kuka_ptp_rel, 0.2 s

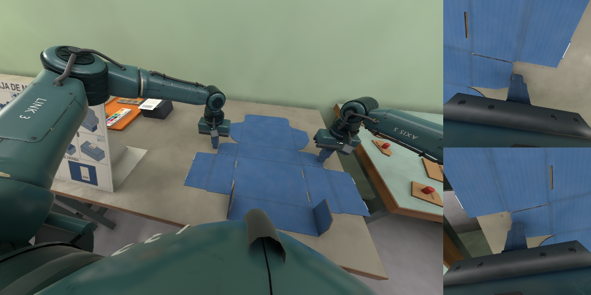R joints 81 46 -88 82 -96 85 -145, 530 -274 17, 0 0 -100, -3 100 0, 0. L joints 101 24 -120 82 104 -67 53, 521 131 12, 0 0 -100, -2 100 0, 0. Torso joints 314. Base. Head 12 46. Camera 107 17 443, 68 14 -72, 21 -98 0

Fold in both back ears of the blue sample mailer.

R: PTP_REL {A1 -0.56, A2 -0.17, A3 -0.18, A4 -0.50, A5 -0.22, A6 -0.62, A7 -0.29}
L: PTP_REL {A1 -0.09, A2 -0.20, A3 0.07, A4 -0.38, A5 0.13, A6 -0.14, A7 -0.18}
